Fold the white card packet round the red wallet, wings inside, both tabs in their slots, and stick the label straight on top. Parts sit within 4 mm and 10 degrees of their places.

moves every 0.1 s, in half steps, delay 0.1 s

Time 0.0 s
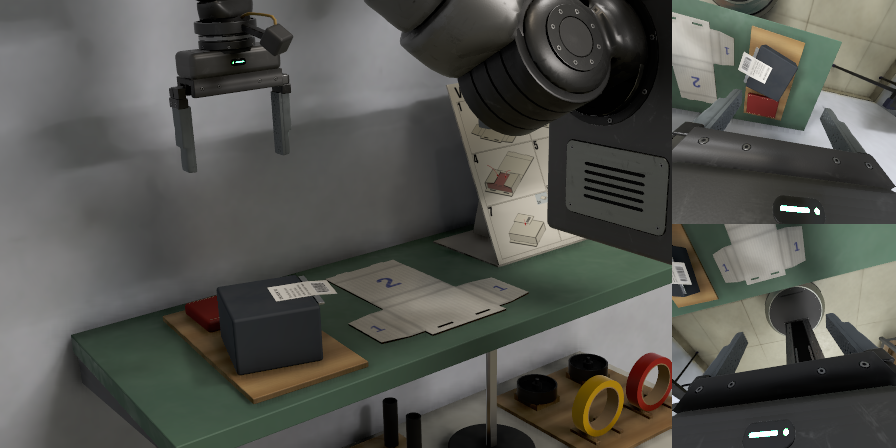C518 R558556524500600500584500555110e600471568 L470559500500600500416500445110e470467441

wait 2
L498498498
L492498492502498500500
L486496486502496502500
L482494480504496502500e502500470
L478492474504496502500e504498464
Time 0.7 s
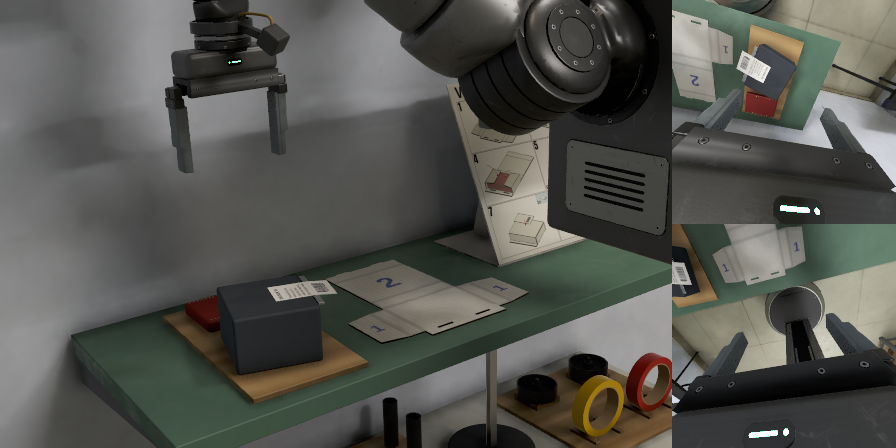C518 R558556524500600500584500555110e600471568 L469559498500600501417500444110e470467438

L474492468506494502500e504500454
L472492464506494502500e502504448
L470494458508494502500e504508442
L470498454508492502500e502514436
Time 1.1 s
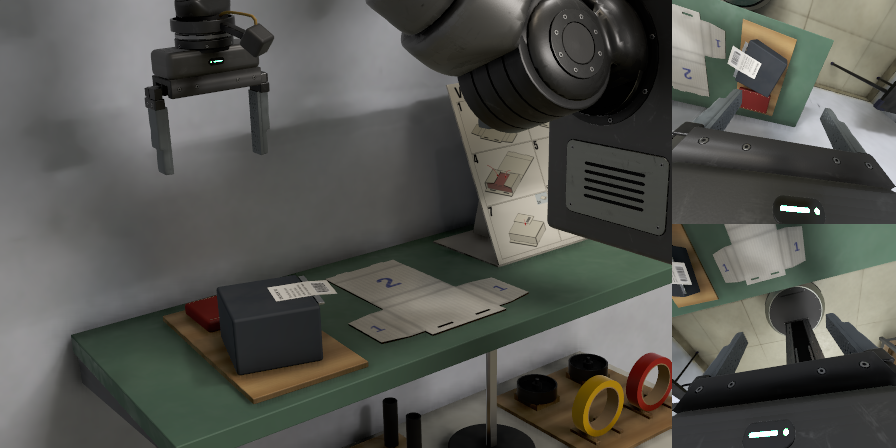C518 R558556524500600500584500555110e600471568 L464558492498600505419501441110e471467430

L470500450510492502500e504518430
L472504448510492500500e504524428
L474510448510494500500e502532424
L480516448510494498500e502540426
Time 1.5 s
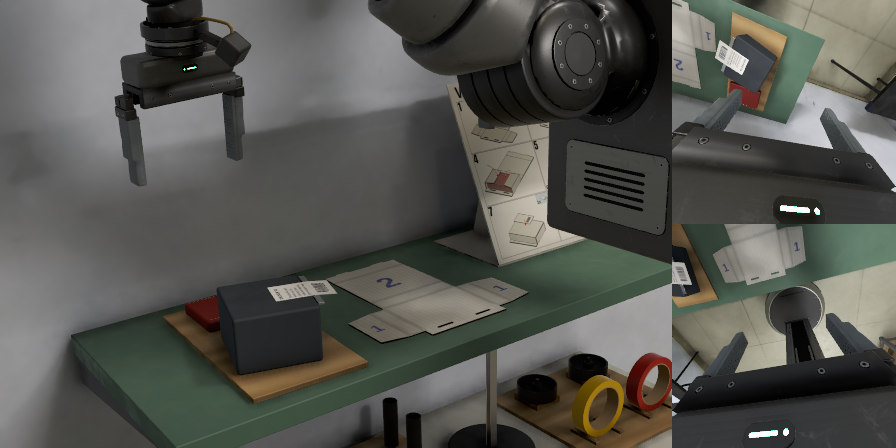C518 R558556524500600500584500555110e600471568 L458558483497599511422505437110e471471416

L484524450512496496500e502548424
L490530456514498496500e500556426
L498538462514500494500e498564432
L504544470514502494500
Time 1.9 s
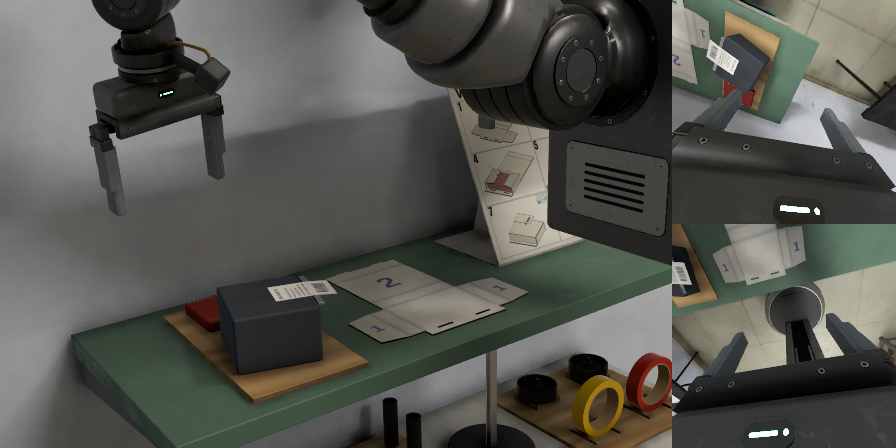C518 R558556524500600500584500555110e600471568 L454562473499598520424512436110e471480401

L512550482514506492500
L518552496516510492500e488584458
L528556508516514492500e484592468
L534556520516516492500e482594478
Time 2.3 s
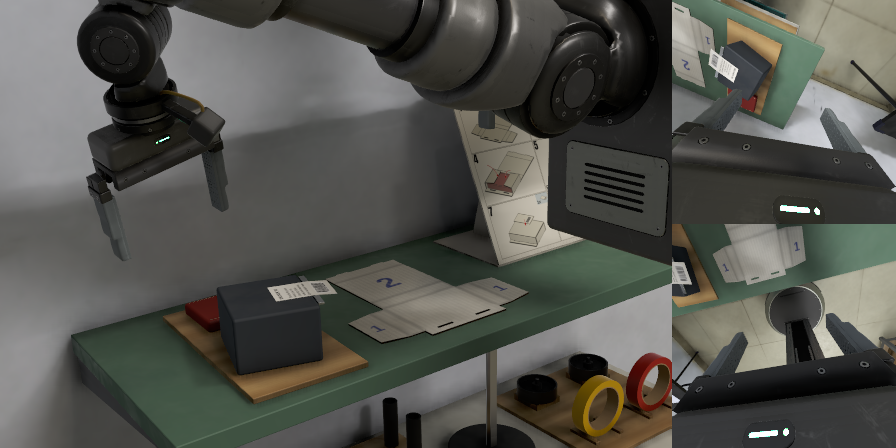C518 R558556524500600500584500555110e600471568 L456571469505595530423523441110e470495390

L540556532516520492500e478594498
L544552544514526494500e472590510
L552548554514530496500e468588524
L556542562514534498500e468578536
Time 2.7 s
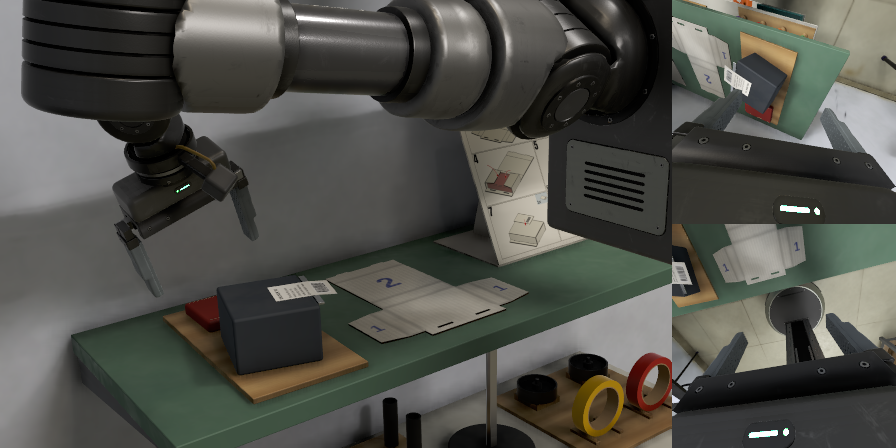C518 R558556524500600500584500555110e600470568 L464582475515591539417533455110e466514388

L558532568516536500500
Re500500498 L562528568514540502500e466560558
L562520570512542506500e466550568
L562514572512546510500e462534582
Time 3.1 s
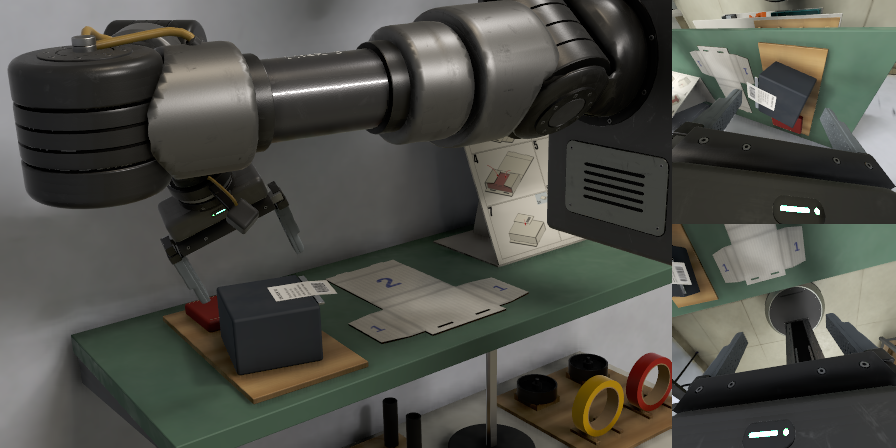C518 R558556524500600500584500555110e600471568 L475590487525587542409537479110e460528396

L562510570510546514500e466520586
L554504560508544516500e470504586
L550498552506544518500e474496588
L542494546506544520500e476482588
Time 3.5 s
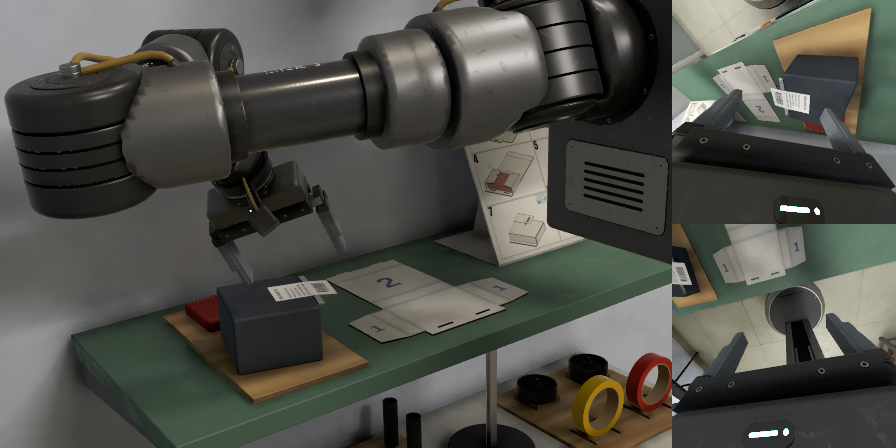C518 R558556524500600500584500555110e600470568 L486592501531587540405529510110e453533413

L536494540504544524500e482468586
L528492534504542526500e488458580
L518490528502540528500e492452576
L510488522500538530500e494444570
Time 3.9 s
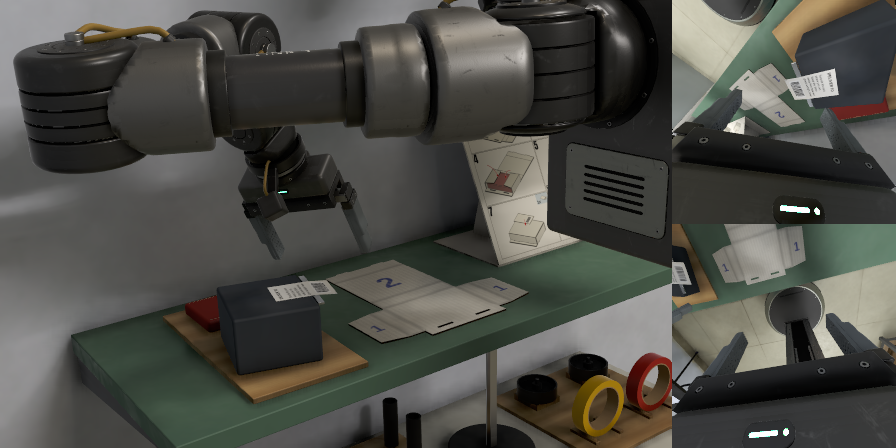C518 R558556524500600500584500555110e600470568 L494590509527591533410511542110e449525434

L502490516498534530500e502438568
L496486512498532530500e504436556
L490484510498528530500e510436552
L486482506498526528500e514438544
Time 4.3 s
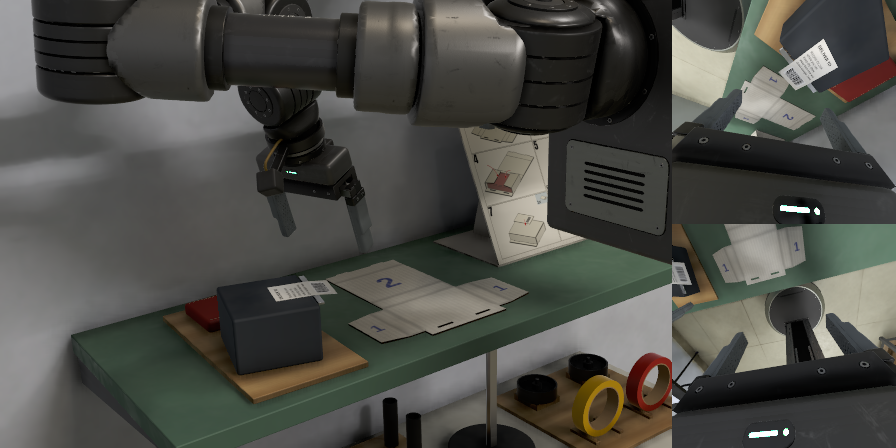C518 R558556524500600500584500555110e600470568 L494589512517595528420496560110e449516443

L482482502496522528500e514438538
L478482502496520526500e516440532
L476482500496518526500e518444530
L476482500496516522500e518448522
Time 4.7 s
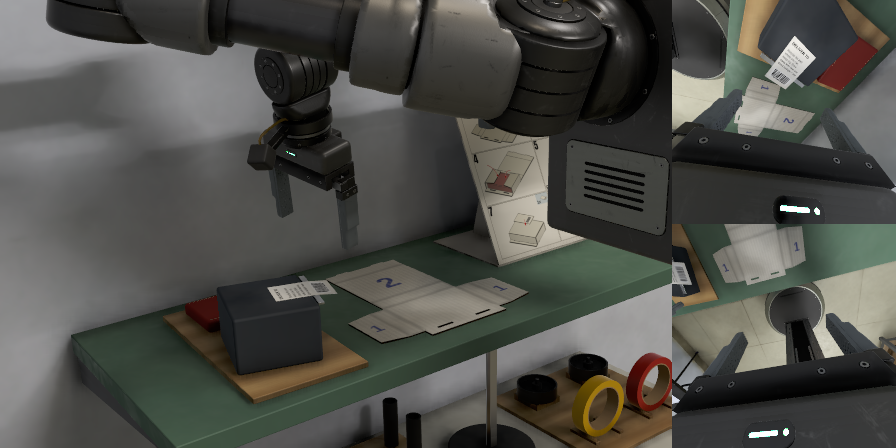C518 R558556524500600500584500555110e600470568 L491585513503597524433484572110e452504451

L478482498496512520500e518454518
L480484498498510518500e516460514
L484486496498508514500e516468512
L488490498498506510500e512476510
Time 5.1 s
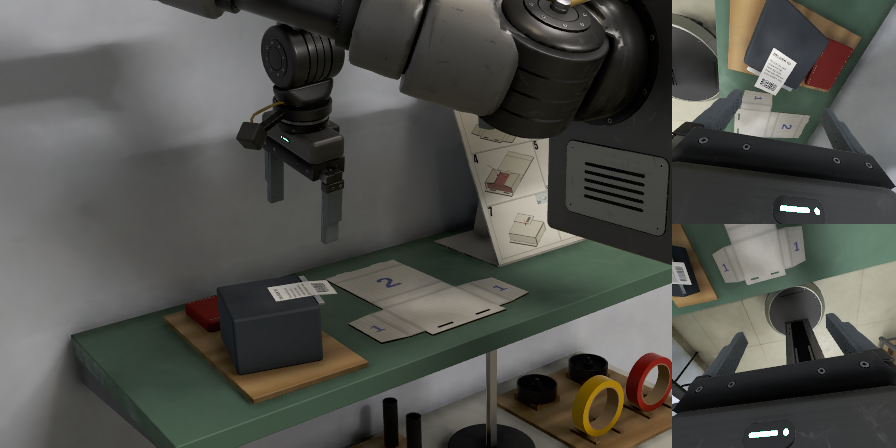C518 R558556524500600500584500555110e600471568 L487582513491597523443476579110e455495454

L490492498498504508500
hold
hold
hold
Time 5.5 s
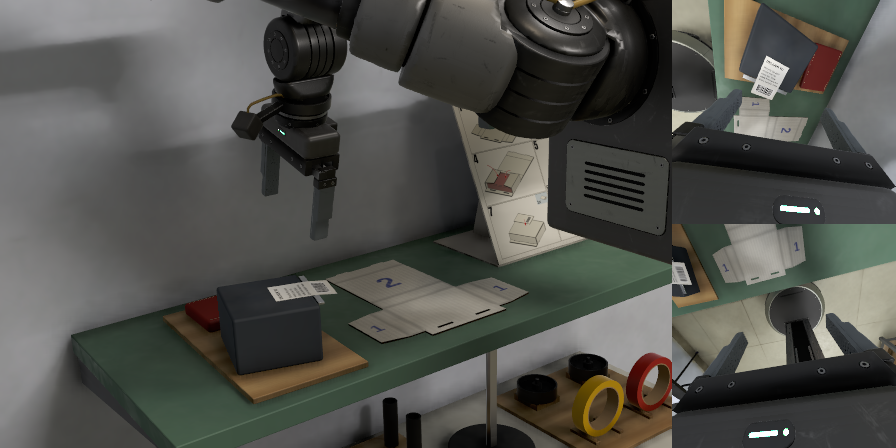C518 R558556524500600500584500555110e600470568 L484580513486597522447474581110e457491455

hold
R500500498498502502500
R494504496496504504500
R488510490492510506500
R480514484488516510500
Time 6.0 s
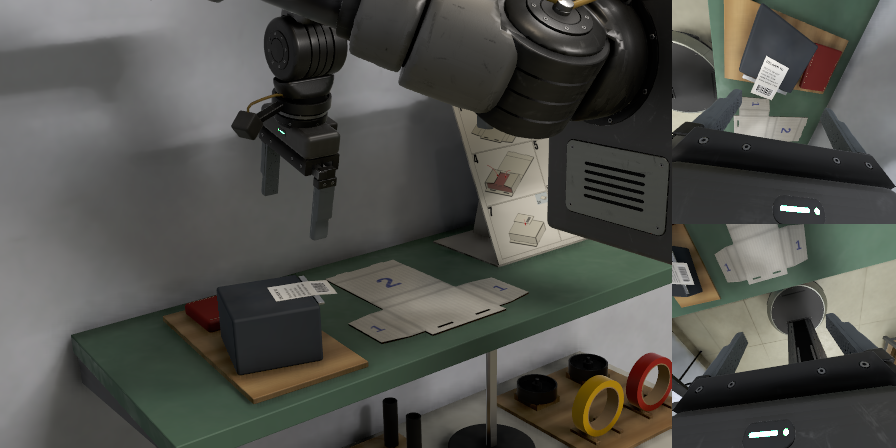C518 R557557523498600498585502553110e600471568 L485580513486597522447474581110e457491455

R472516478482522514500
R466518474476528516500
R462520466470536518500e502546538
R456518460464544518500e504554542
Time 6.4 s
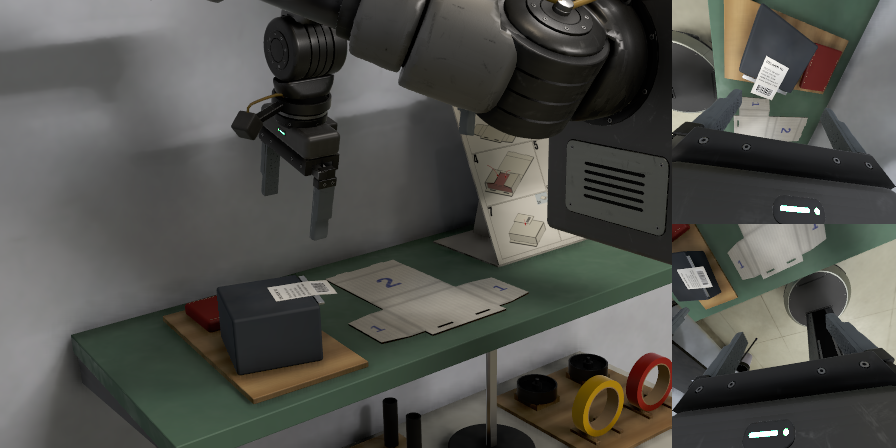C518 R551561518486598484592519534110e599480575 L484580513486597522447474581110e457491455

R450512456456552518500e506564546
R444506452446560518500e508580552
R442498452438566516500e510590554
R442490456430572512500e514596552
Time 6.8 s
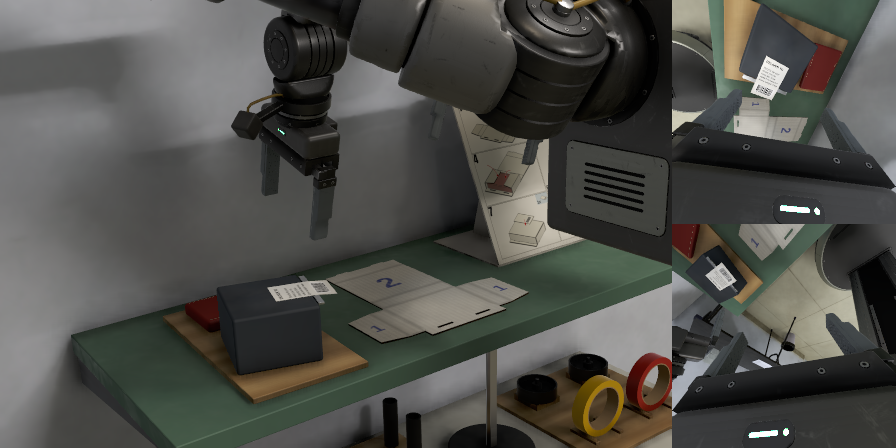C518 R540562508465586462594533488110e600494584 L484580513486597522447474581110e457491455

R440480464420578506500e518606550
R442472476410584500500e524618548
R442466492400588494500e528624542
R446464512392588490500e534624536
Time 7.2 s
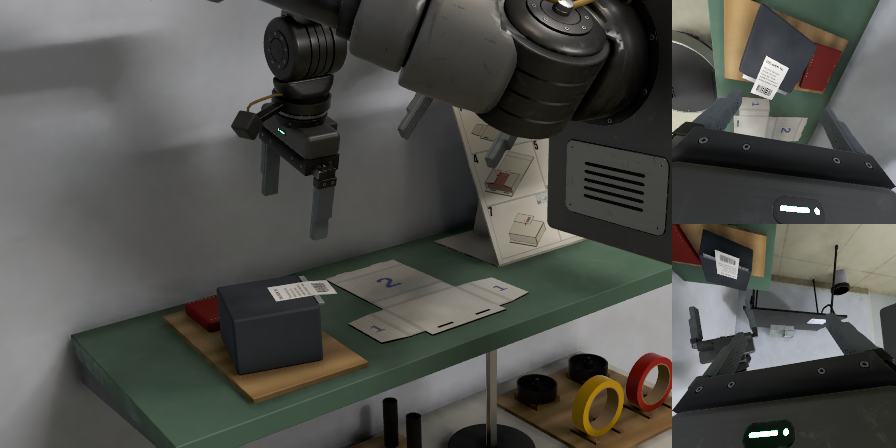C518 R530559503441562448573514433110e603509591 L484580513486597522447474581110e457491455

R452466532386588486500e540628530
R460472554380588482500e544632520
R470484574372588480500e550636510
R482500592370586478500e556634506 L500500500
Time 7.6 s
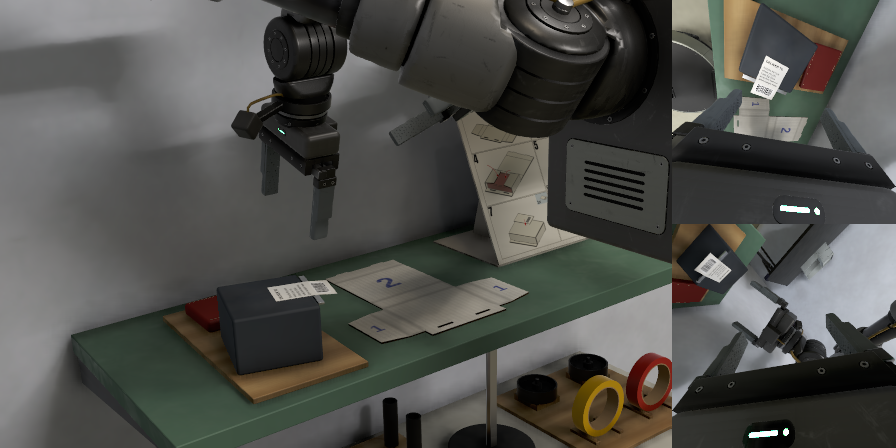C518 R521552511416530456522446419110e610533597 L485580513486597522447474581110e457491455

R496518608368586478500e560628496
R512538614370584480500e564620490
R528558616372584484500e566616480
R542576614376584486500e568610474
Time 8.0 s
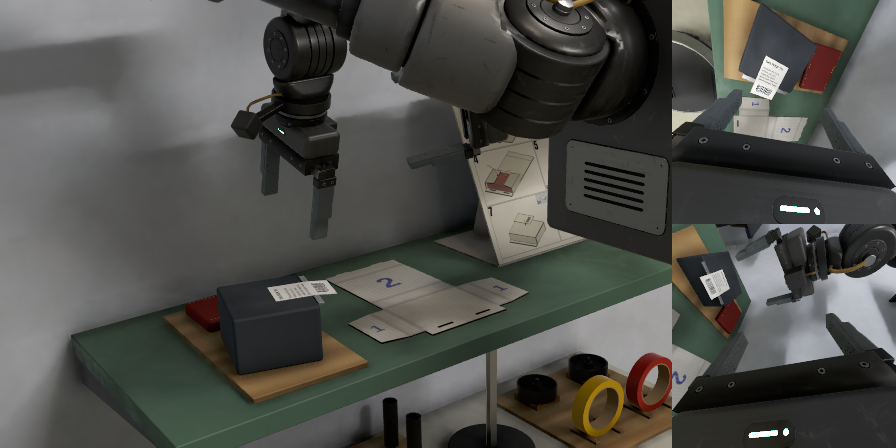C518 R522559534402519494481402505110e624562596 L484580513486597522447474581110e457491455

R556590604382582486500e566602468
R568600594388580488500e566594464
R578602580400578490500e564582462
R586604564408576490500e560572462
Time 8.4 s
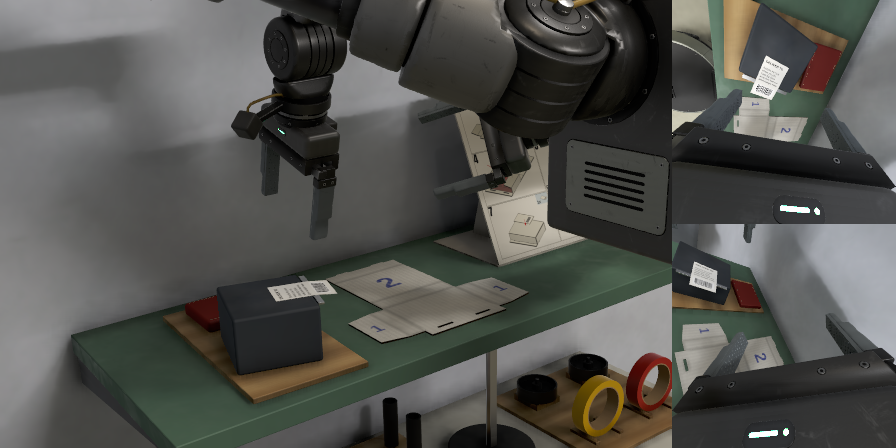C518 R532575551408533523493431572110e634576592 L484580513486597522447474581110e457491455

R588596552420572490500e556560464
R588594536428566490500e550550468
R582582524440560492500e544540470
R574572516450554492500e536532474
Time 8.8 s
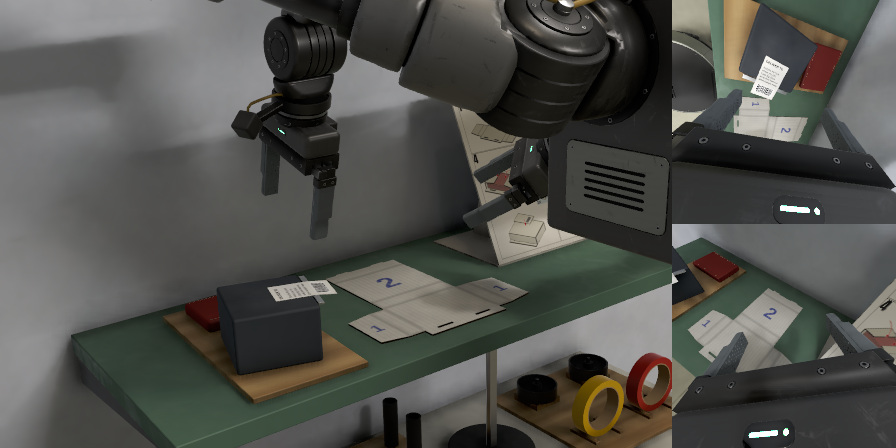C518 R549594560426555539531476592110e646588585 L484580513486597522447474581110e457491455

R564560508460546492500e530524478
R552546504470536494500e524518484
R538532500480526496500e518512488
R524520500488516496500e510508492
